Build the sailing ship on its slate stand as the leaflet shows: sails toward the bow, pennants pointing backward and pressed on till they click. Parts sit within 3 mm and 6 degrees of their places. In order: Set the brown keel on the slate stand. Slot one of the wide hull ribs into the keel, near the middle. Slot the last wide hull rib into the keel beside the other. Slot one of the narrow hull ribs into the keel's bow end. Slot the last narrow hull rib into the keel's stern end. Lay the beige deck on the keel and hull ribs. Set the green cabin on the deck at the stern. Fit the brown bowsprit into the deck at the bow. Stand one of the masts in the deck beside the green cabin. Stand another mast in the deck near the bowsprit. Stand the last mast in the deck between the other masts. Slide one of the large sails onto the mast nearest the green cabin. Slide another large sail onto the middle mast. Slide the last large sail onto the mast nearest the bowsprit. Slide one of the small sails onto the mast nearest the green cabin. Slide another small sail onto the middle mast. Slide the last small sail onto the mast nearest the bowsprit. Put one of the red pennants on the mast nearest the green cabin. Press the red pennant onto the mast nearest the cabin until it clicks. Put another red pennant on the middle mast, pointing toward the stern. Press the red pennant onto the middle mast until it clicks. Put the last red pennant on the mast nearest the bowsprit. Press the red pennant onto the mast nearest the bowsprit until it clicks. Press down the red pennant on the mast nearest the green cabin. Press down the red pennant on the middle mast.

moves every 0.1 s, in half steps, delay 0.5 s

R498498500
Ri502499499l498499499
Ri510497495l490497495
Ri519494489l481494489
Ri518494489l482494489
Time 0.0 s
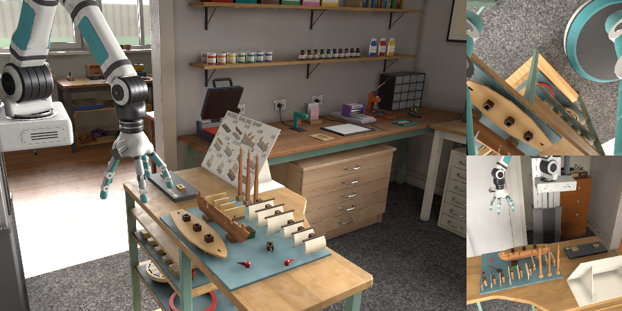C518 R438604511500600500456500590158t500410647i585472647m553573647r447573647l415472647e379468550

Ri516495489l484495489
Ri512496491l488496491
Ri507498494l493498494
Ri504499496l496499496
hold
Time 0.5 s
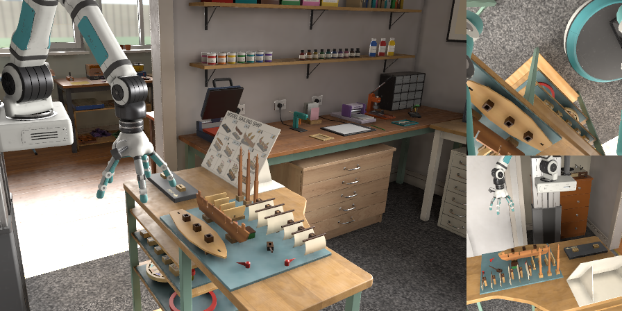C518 R438604510500600500456500590158t500410647i598468640m553573647r447573647l402468640e379468550

B501496500
B504487500
B509475500
R504502496 B514463500
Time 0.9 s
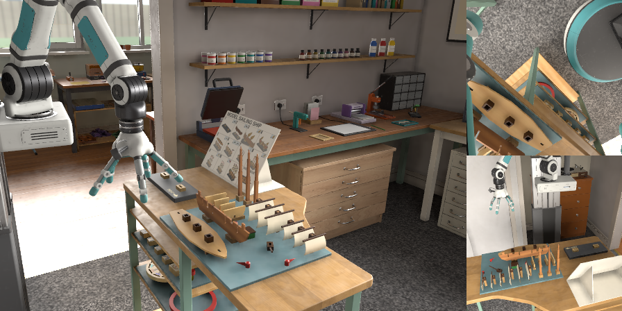C518 R438604510500600500456500590158t500410647i611464630m553573647r447573647l389464630e379468550

B517453501
B519445501
B521441500
B522440500
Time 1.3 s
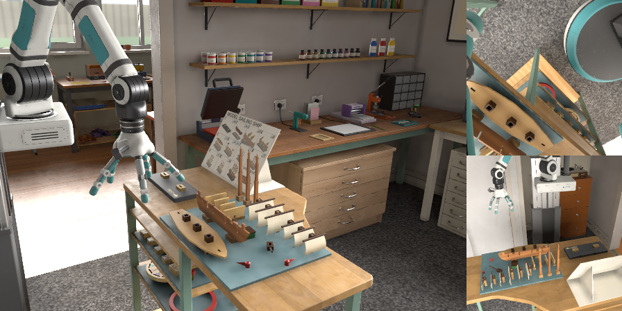C518 R439603509500600500456500590158t500410647i613464629m553573647r447573647l387464629e381468549

B521442501
B519447501
B516455500
B512464500
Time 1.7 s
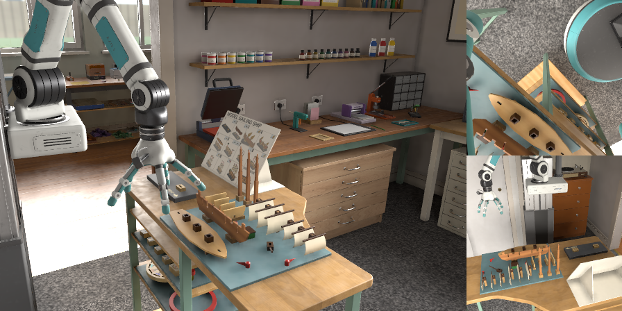C518 R456604493500600500456500590158t500410647i613464629m553573647r447573647l387464629e395468535

B508476500
B504489500
hold
hold
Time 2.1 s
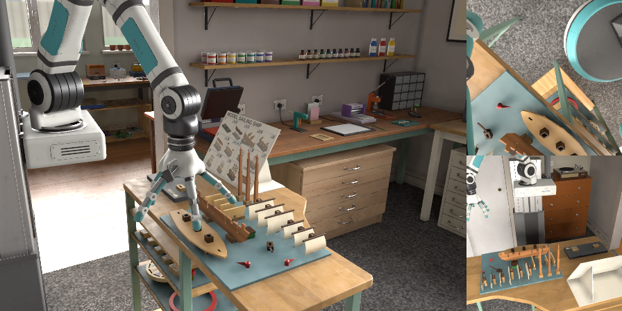C518 R475604475499600500456500590158t500410647i613464629m553573647r447573647l387464629e414468517

hold
hold
hold
hold
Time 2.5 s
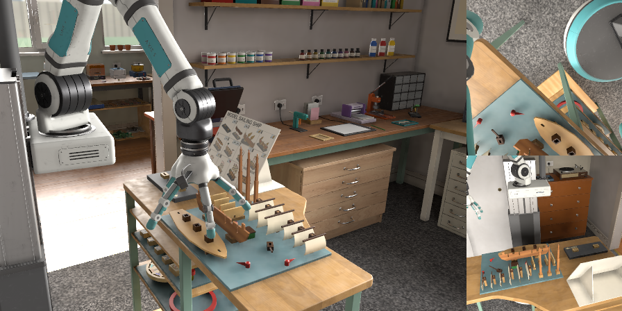C518 R481604468500600500456500590158t500410647i613464629m553573647r447573647l387464629e422467509

hold
R502504544500518500500t500501500m499499500r501499500
R508512589500536500500t500505500m497496500r503496500
R511522614500544500500t500508500m496494500r504494500
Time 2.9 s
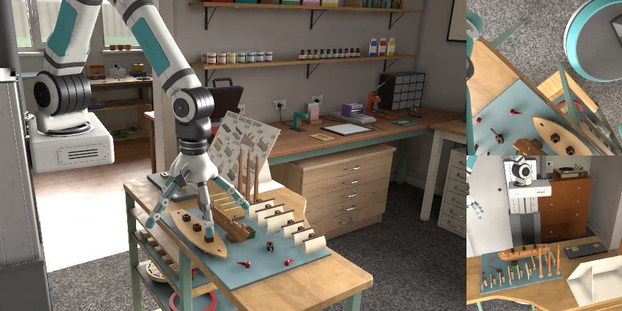C518 R480604469500600500456500590158t500410647i613464629m553573647r447573647l387464629e422468508

R511530618500546500500t500510500m495492500r505492500
R511534620500546500500t500510500m494492500r506492500
R511536618502546498500t500508500m494491500r506491500
R511538618502546498500t500506500m494492500r506492500
